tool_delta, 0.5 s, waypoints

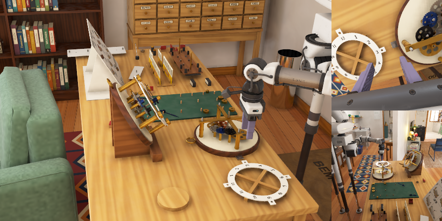R 291 712 1182, 0 100 0, -7 0 100, 55. Base. Camera 848, 1 48 88, 100 -2 0

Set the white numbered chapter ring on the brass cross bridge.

R496474576500500483500 B500500500
